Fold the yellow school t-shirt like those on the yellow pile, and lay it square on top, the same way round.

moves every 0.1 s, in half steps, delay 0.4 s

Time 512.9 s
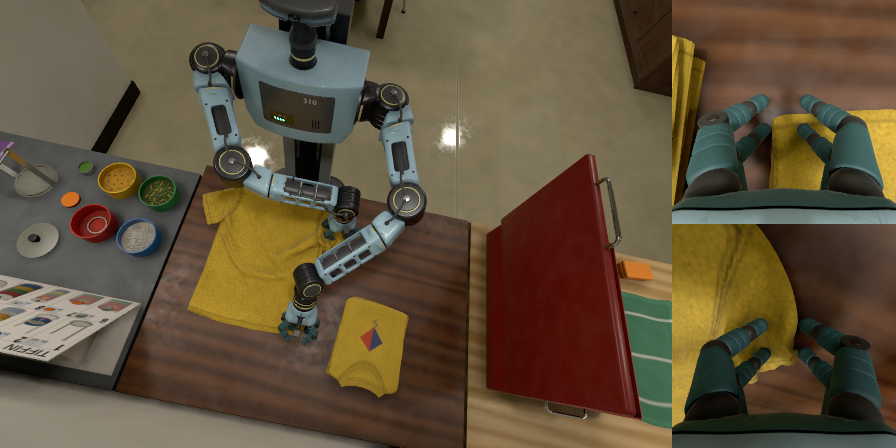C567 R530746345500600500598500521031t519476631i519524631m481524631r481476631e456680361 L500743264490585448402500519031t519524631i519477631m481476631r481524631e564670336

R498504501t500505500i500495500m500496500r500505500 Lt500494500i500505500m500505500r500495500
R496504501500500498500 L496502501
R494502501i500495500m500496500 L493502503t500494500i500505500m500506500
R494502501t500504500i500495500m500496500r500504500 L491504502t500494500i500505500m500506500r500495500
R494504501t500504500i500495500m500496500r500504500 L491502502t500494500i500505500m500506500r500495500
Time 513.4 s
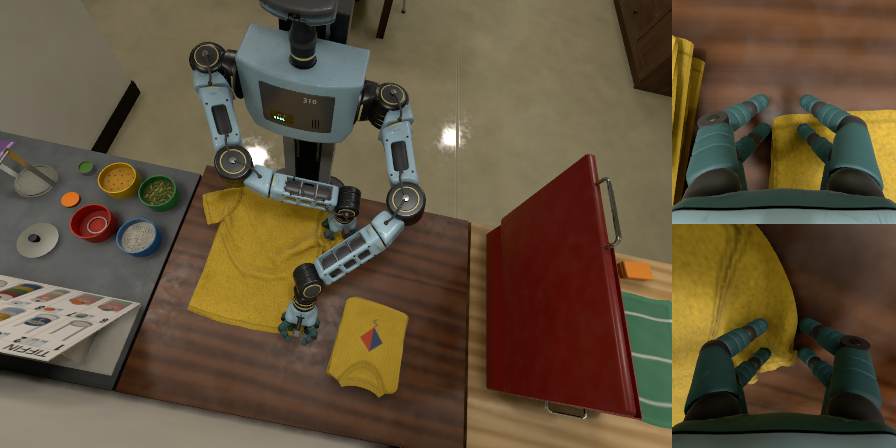C567 R530746345499600500598501521031t519476631i519524631m481524631r481476631e457680362 L500744264490585448402500520031t519524631i519477631m481476631r481523631e563671336

R492504500t500504500i500495500m500496500r500504500 L491502502t500494500i500505500m500506500
R492502500t500504500i500495500m500496500r500504500 L491504504t500494499i500505500m500506499r500495500
R492502500t500504500i500495500m500496500r500504500 Lt500494499i500505500m500506499r500496500
R492504500t500504500i500495500m500496500r500504500 L493502504t500495500i500505500m500506500r500496500
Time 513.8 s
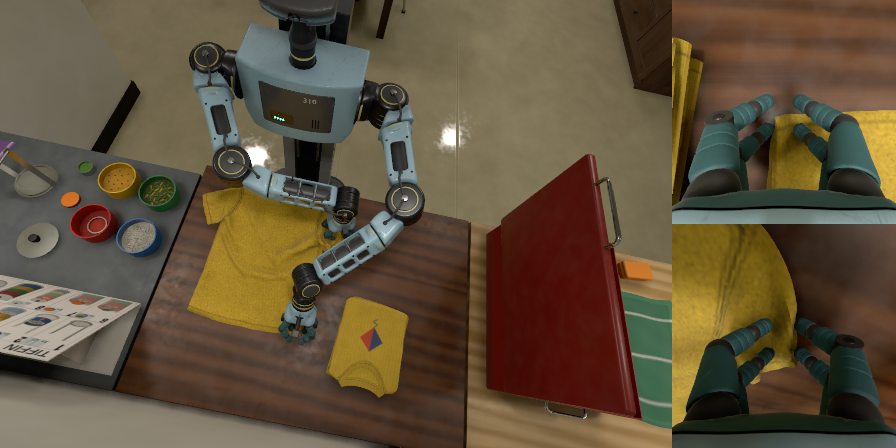C567 R529746345500600500598500521020t519481631i519517631m481519631r481481631e456680361 L499743264490585448402500519016t519515631i519483631m481481632r481518631e563671336

R492504500t500504500i500495500m500496500r500499500 L493502503t500496500i500505500m500505500r500496500
R492502500t500504501i500495500m500496501 L493502503t500496500i500505500m500505500r500496500
R492502500t500503501i500495500m500496500r500497501 L491504502t500495500i500505500m500506500r500496500
Rt500504501i500495500m500495500 Lt500495500i500506500m500506500r500496500
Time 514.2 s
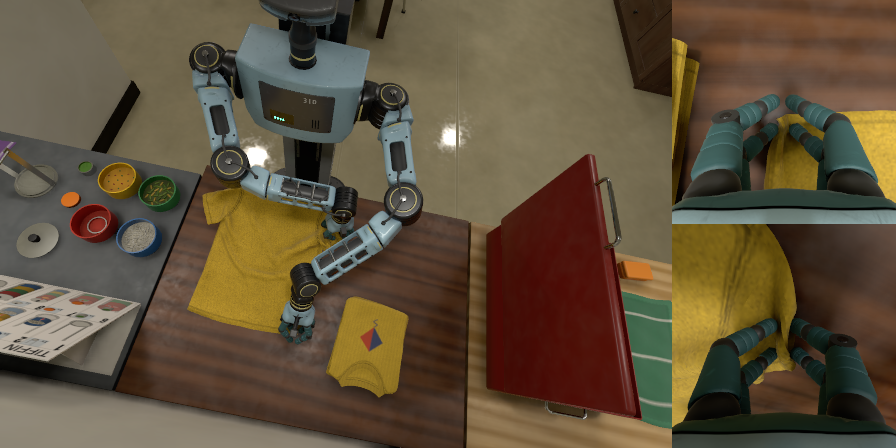C567 R528746344500600500598500521009t519486631i519512631m481515631r481486631e455680361 L498744264490585448402500520003t519508631i519489631m481487631r481513631e562671336

Rt500505500i500494500m500494500 Li500507499m500506499r500496500
Rt500501500i500492499 L495504503t500496499i500508499m500507499r500495500
Ri500496498m500495500 Li500508498m500508499r500494500
Rm500494500 Lr500493500
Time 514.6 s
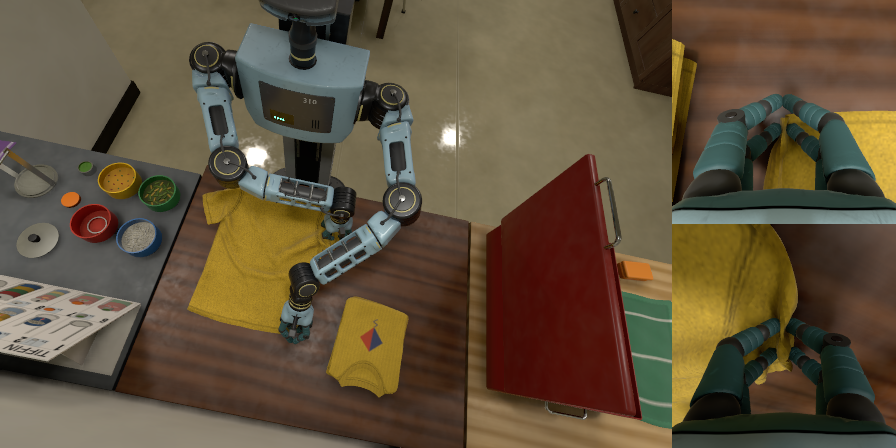C567 R527746344500600500598500521001t519491631i519508632m481511631r481485631e453680361 L497743264490585448402500519000t519505632i519492632m481491632r481510631e561671336

R496506499500500500500t500502499i500495498m500496499r500501500 Li500507497m500506498r500496498
Rt500511495i500480491m500486492r500515494 Lt500489495i500517492m500516492r500486493
Rt500520489i500467480m500474482r500528485 Lt500480489i500530482m500529483r500474484
Rt500526484i500460469m500467473r500536477 Lt500473482i500540470m500539472r500463473
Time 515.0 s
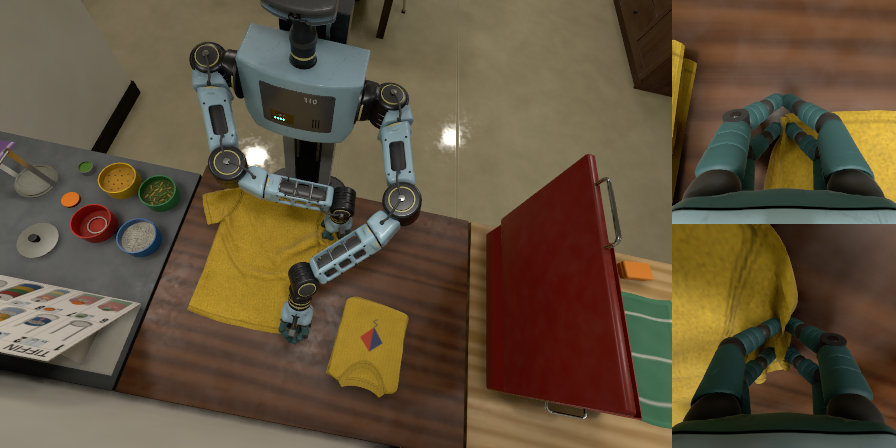C567 R527746344500600500598500521001t519491632i519508633m481505632r481484631e453680361 L497743264490585448402500519000t519505633i519493634m481491633r481509633e561671336

Ri500460469 Lt500472481i500541467m500541469r500462471
Li500541467r500462471
Rt500526484
hold
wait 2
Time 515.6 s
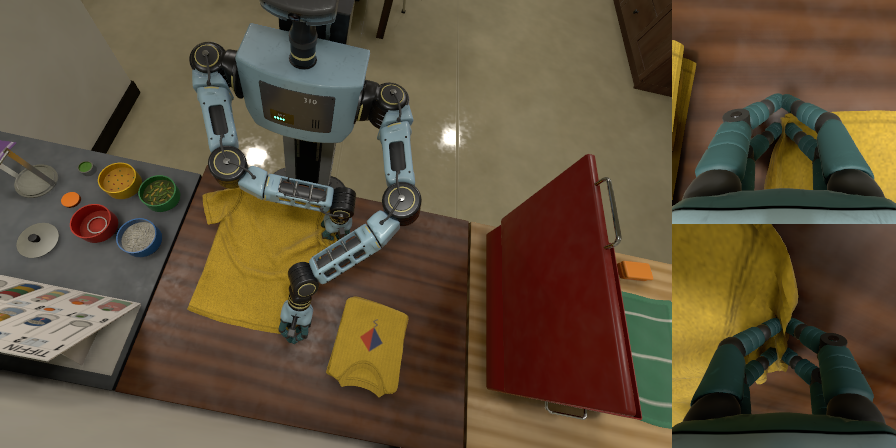C567 R527746344500600500598500521000t519491631i519507632m481502630r481487630e453681361 L497743264490585448402500519000t518503632i519494633m481492633r481508632e561671336

hold
hold
Lm500540469
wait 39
R496480501499510498500 L495496503500500498500
R491458502495520497500 L493486503499500496500
R485436505493528496500 L491478504497500495500
R478428507493532496500 L487470505497500493500
R471428510495532497500 L484468507497500493500
R465430510495532495500 L482468508497500493500
R457434511497532495500 L478472507498500491500
R448440511497532495500 L473474508496500491500
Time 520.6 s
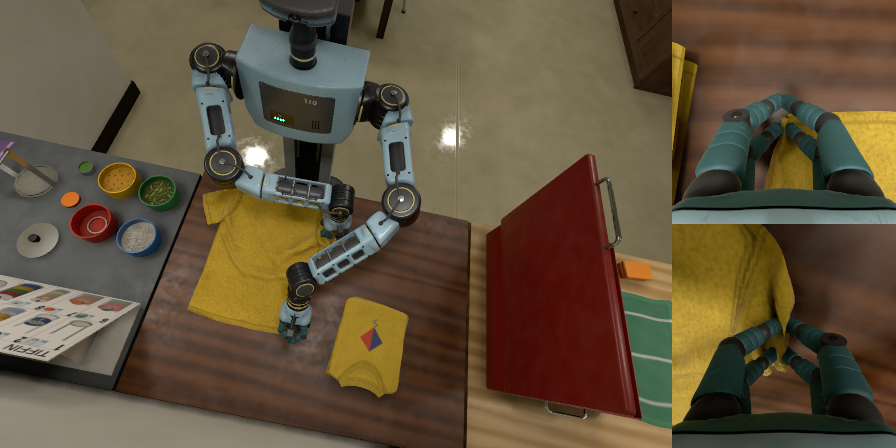C567 R526741344501600498599499513000t519491631i519507632m481502630r481487630e451679360 L496742264491585448402502520000t519503632i519493633m481492633r481508632e560670335

R442446513497534495500 L470474507
R437450514495534495500e437482498 L469476509497500493500
R434458518495532495500e432480501 L467480511497500493500
R430466517497532495500 L465482510498500491500
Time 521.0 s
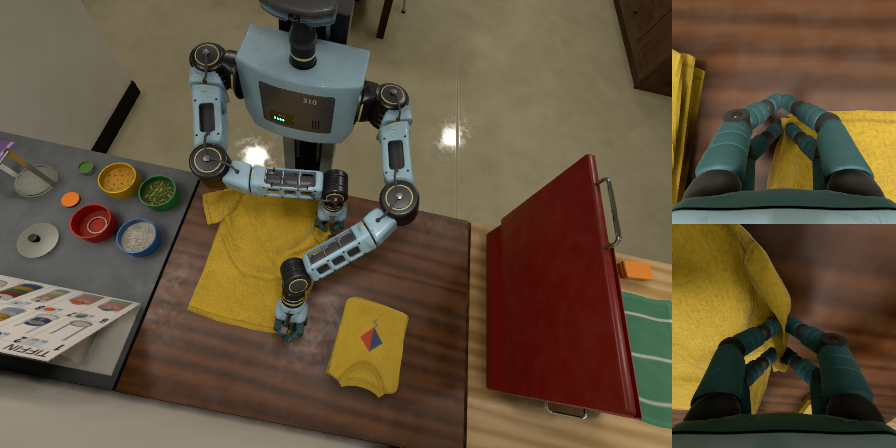C567 R521730345503600495600496495000t519491631i519507632m481502630r481487630e444675358 L494737265494584447402506520000t519503632i519493633m481492633r481508632e558668335

R426474518497532495500 L465484510496500491500
R424480517497532495500 L463488510498500491500
R424490517497532493500 L463490510498500491500
R424498517497532493500 L463494510497500493500
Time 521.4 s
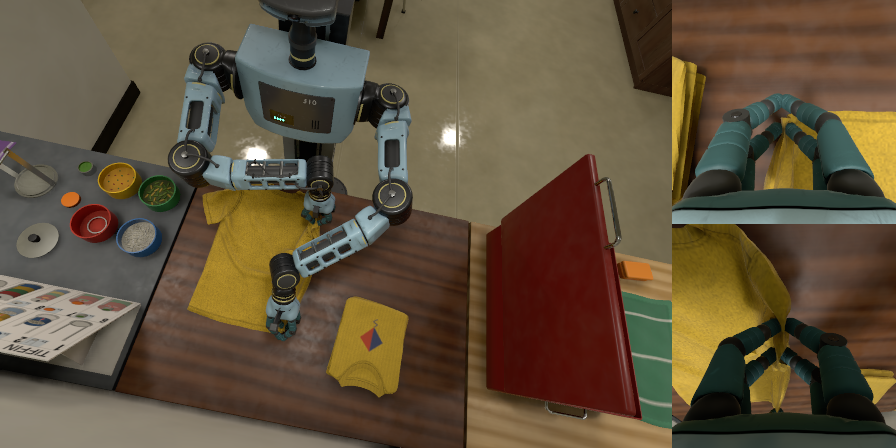C567 R512721347505599491597493477000t519491631i519507632m481502630r481487630e433672358 L489734266498584446402510519000t519503632i519493633m481492633r481508632e553666335

R426506518497532493500 L463498510496500493500
R428512516497532493500 L463502510496500493500
R431522515497532493500 L465504510498500491500
R433530515497532493500 L467508509498500491500
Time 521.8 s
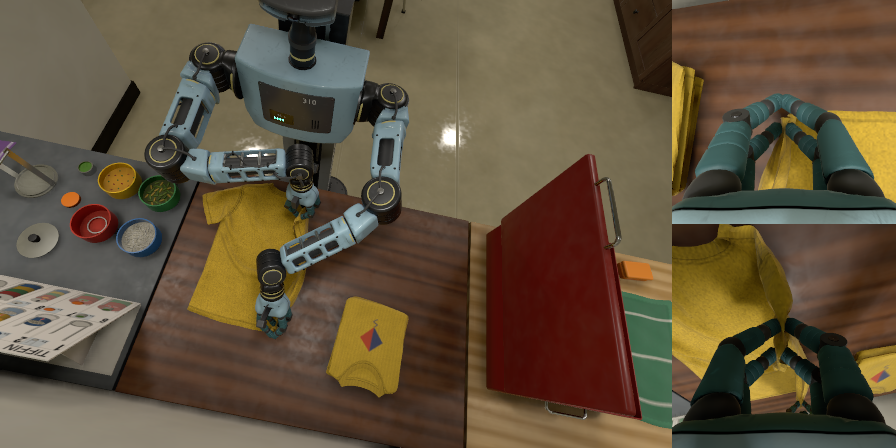C567 R500717349507599488591489460000t518491631i519507632m481502630r481487630e421671359 L484732267502583445403515519000t519503632i519493633m481491633r481508632e546666335

R437538514497532493500 L471512510498500491500
R443544514499532494500 L473514508497500493500
R450550513500532492500 L476516507497500493500
R458556513498532491500 L478518507497500493500
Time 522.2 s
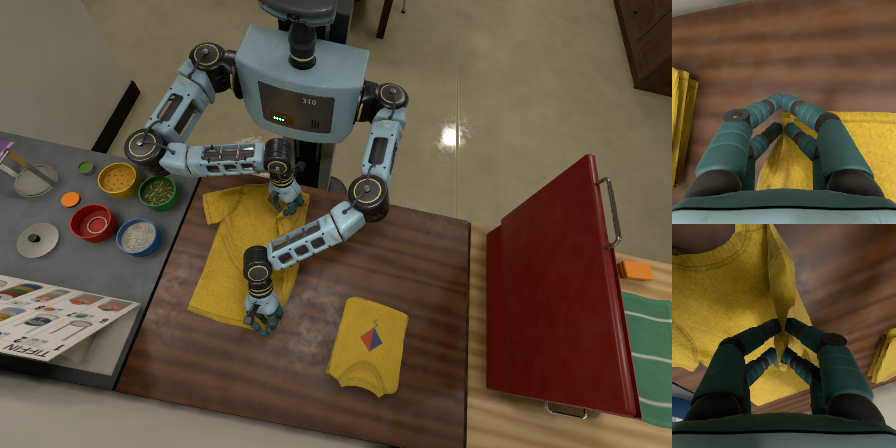C567 R488719352509598485582484445000t518491631i519507632m481502630r481487630e408673365 L478732268505582443404519519000t519503632i519494633m481491633r481508632e539666337

R463560510498532491500 L482522506496500493500
R472564508498532491500 L486524507496500493500
R478568505498532491500 L490524506496500493500
R487568505498530491500 L495524505497500493500
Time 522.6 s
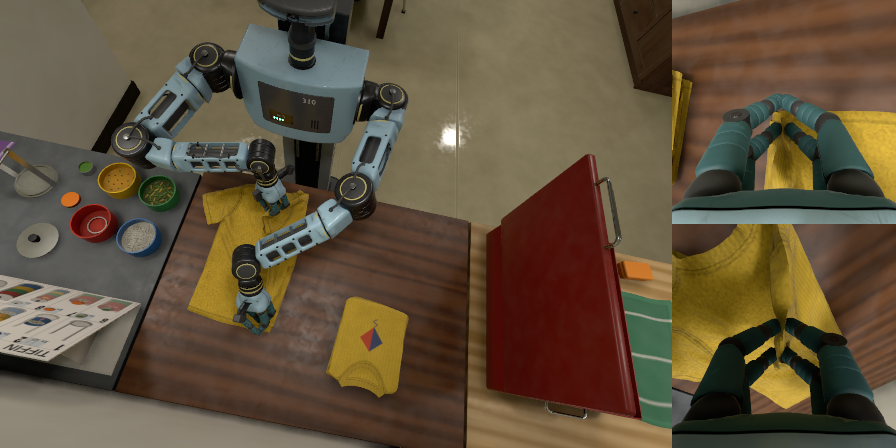C567 R479726354510598482570480431000t518492631i519507632m481502630r481487630e398677372 L473734269509581442405524519000t519503632i519493633m481491633r481508632e532669339

R493550504497522493500 L497518503
hold
hold
hold
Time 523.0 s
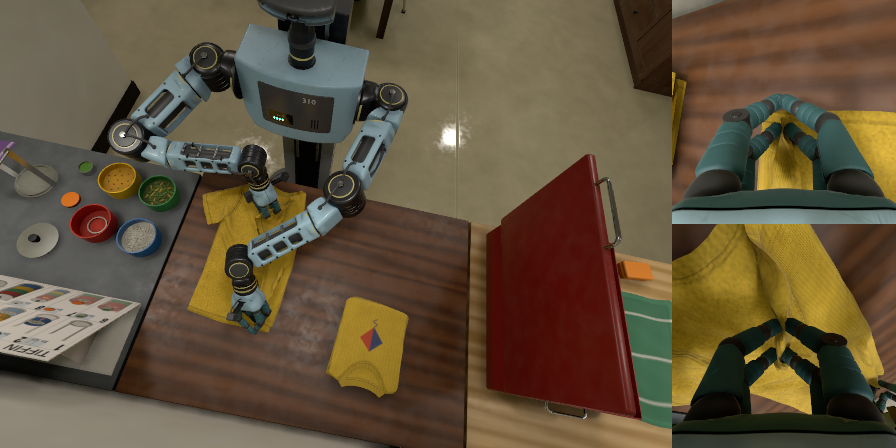C567 R473736355512597479556476420000t518492631i519507632m481502630r481487630e392683379 L470738270512580441406528518000t519503632i519493633m481491633r481508632e526672341

hold
hold
hold
R504500501 L504498501
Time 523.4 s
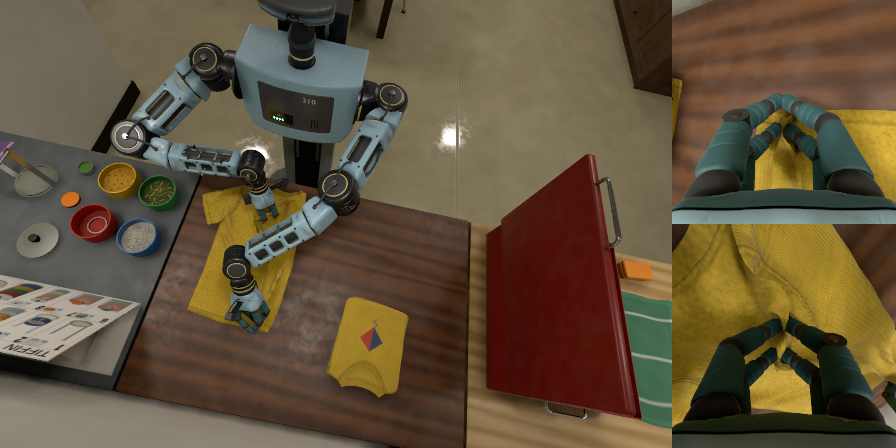C567 R472742355513596477547474416000t518492631i519507632m481502630r481487630e390686382 L469740270514579440406530518000t519503632i519493633m481491633r481508632e523674343

L506498501
hold
R504498501
Re499492496
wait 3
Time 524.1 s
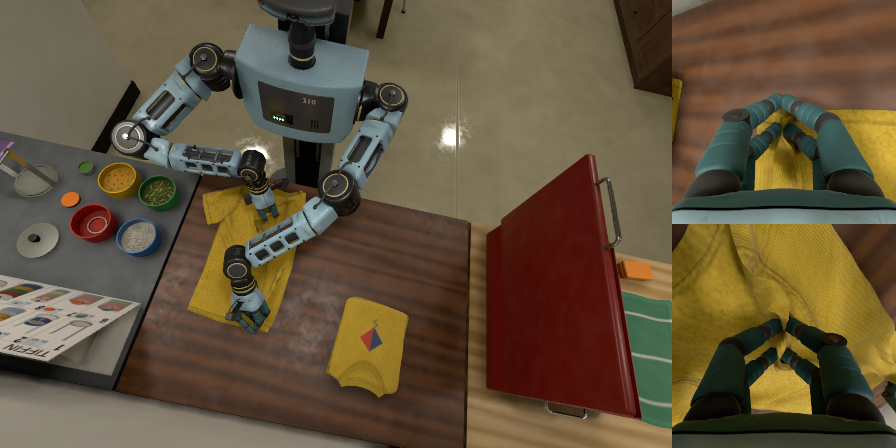C567 R472743355513596477547474416000t518492631i519507632m481502630r481487630e391686382 L470740270514579440406530518000t519503632i519493633m481491633r481508632e524674343

hold
hold
hold
hold
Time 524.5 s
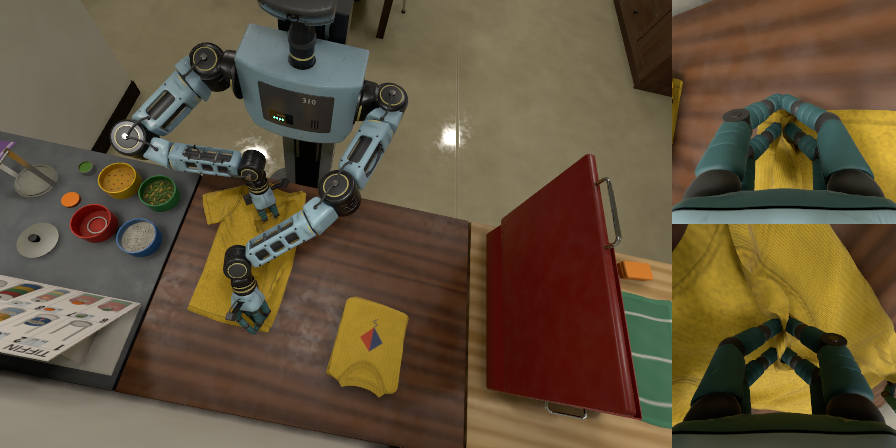C567 R472742355513596477547474416000t518492631i519507632m481502630r481487630e391686381 L470740270514579440406530518000t519503632i519493633m481491633r481508632e524673343

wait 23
R507492504 L503494503
R513484505 L506490501
R517478506 L508486500
R519476506 L510488500
R521484507 L510490500
R523494507 L510496500
R522502509 L510498500
R521506509 L510502500
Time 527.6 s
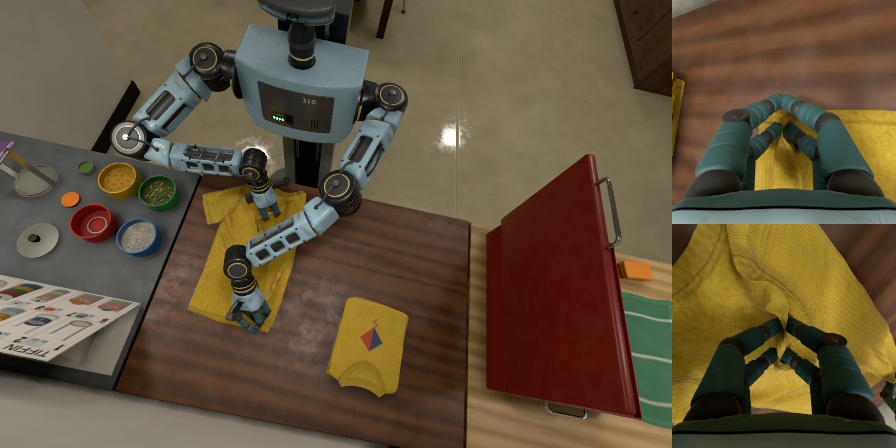C567 R474741355513596477547474416000t518492631i519507632m481502630r481487630e392685380 L470739270514579440406530518000t518503632i519493633m481491633r481508632e524673342

R517508506 L510504502
R513514505 L508508502
R509516504 L503510503
R507518504 L503510503
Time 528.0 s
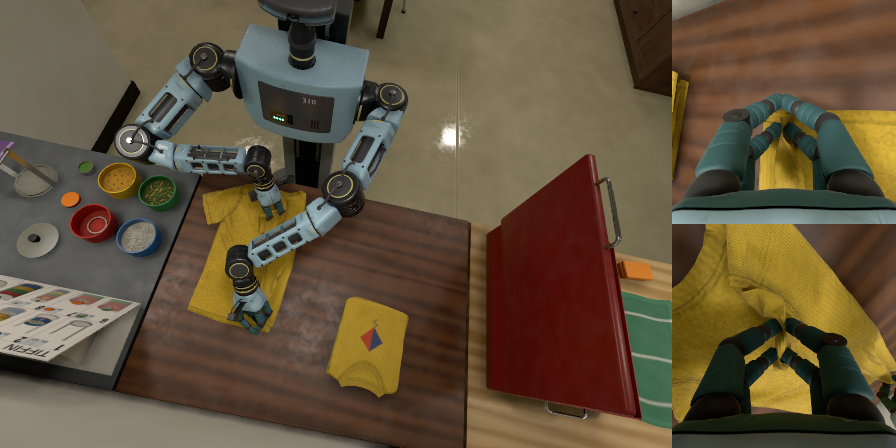C567 R477739356513596477547474416000t518492631i519507632m481502630r481487630e394686377 L471738270514579440406530518000t519503632i519493633m481491633r481508632e526672341

L501506502
hold
R501502502
hold
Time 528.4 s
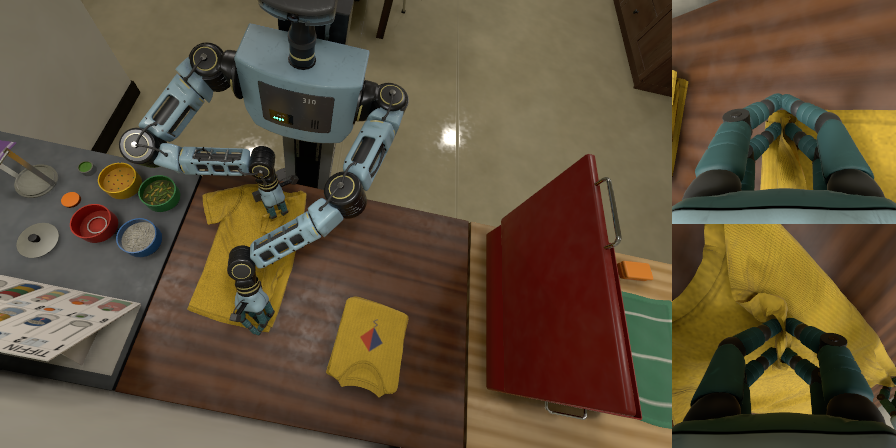C567 R479741357513596477547474416000t518492631i519507632m481502630r481487630e397687376 L473740270514579440406530518000t519503632i519493633m481491633r481508632e527672341

hold
hold
hold
hold
hold
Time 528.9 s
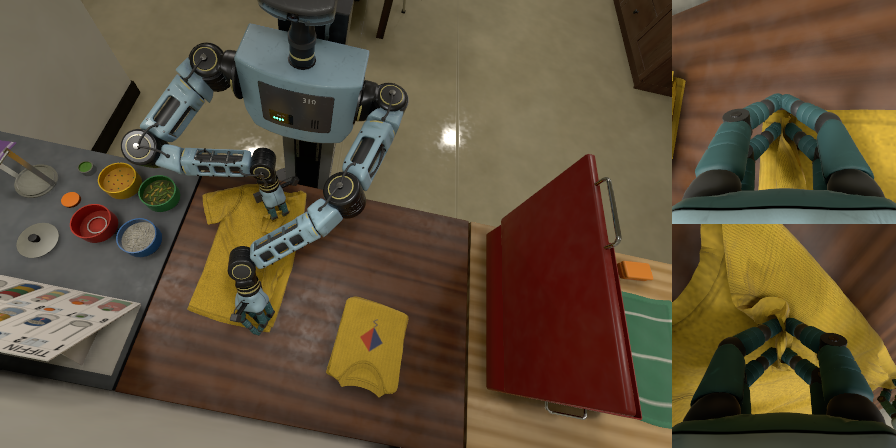C567 R480743357513596477547474416000t518492631i519507632m481502630r481487630e397688377 L472741270514579440406530518000t519503632i519493633m481491633r481508632e527673341

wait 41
R508478500501494502500 L508488502
R515456497501486504500 L512478501500502502500
R519436496503480507500 L516470500501502502500
R524432495502478509500 L521468499501502504500
R535436492502476509500 L525470500503500505500
R546444488502472509500 L530474497503500507500
R557450486502468509500 L532478495503500507500
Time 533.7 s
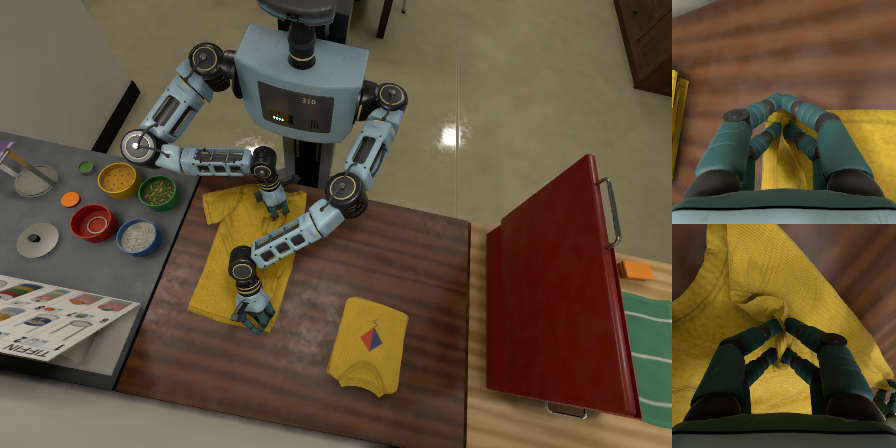C567 R481739357513597478551475418000t518492631i519507632m481502630r481487630e398687375 L473739270513579440406530518000t519503632i519493633m481491633r481508632e528672341

R561456485502466509500 L534480495502500509500
R563466486502466509500e566470462 L534484495502500509500
R562476488502468509500 L533488497502500509500
R562484488502468509500 L532492495503500507500
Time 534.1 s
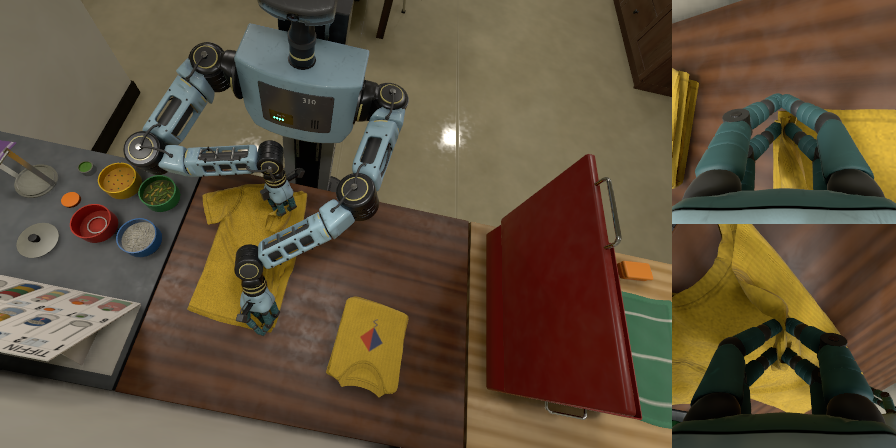C567 R486729355511598481563478425000t518492631i519507632m481502630r481487630e403682369 L477734269511580441406527519000t518503632i519493633m481491633r481508632e534668338

R560488487502468509500 L532494495503500507500
R558498489503470507500 L530498497503500507500
R556508488503472505500 L528502496503500507500
R556516490503476505500 L525506498
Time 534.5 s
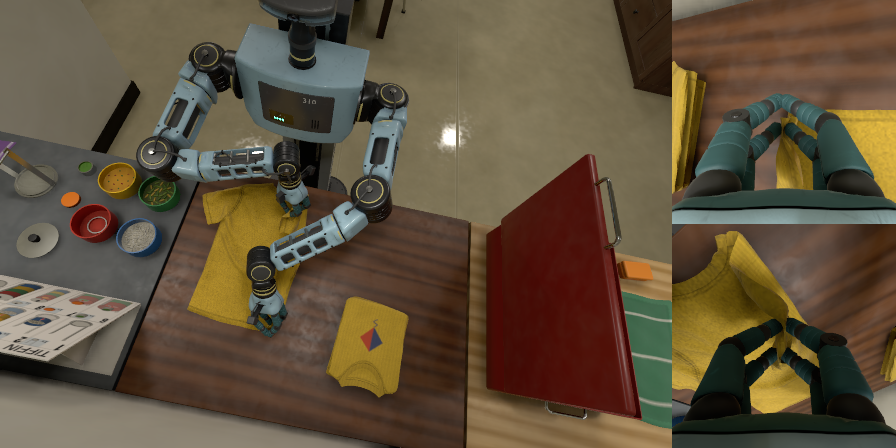C567 R496724353509598484577483438000t518492631i519507632m481502630r481487630e414678363 L482732268507581442404522519000t519503632i519493633m481491633r481508632e542666336

R549516493501478504500 L521508499501500504500
R519508498500492502500 L508504502
R487498505499504498500 L491498504500500500500
R461492509497516495500 L476494507499500496500
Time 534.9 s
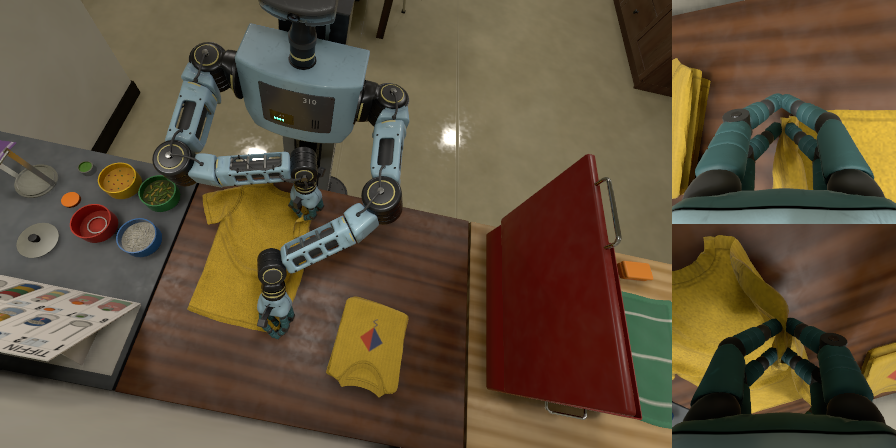C567 R505724350507599488587488451000t518492631i519507632m481502630r481487630e424676359 L487732267504582443404518520000t519503632i519493633m481491633r481508632e548665335

R448490513497522493500 L467492509
R441496515497526493500 L465496508497500493500
R441502515497530493500 L467500511497500493500
R439508515497532493500 L469504509496500491500
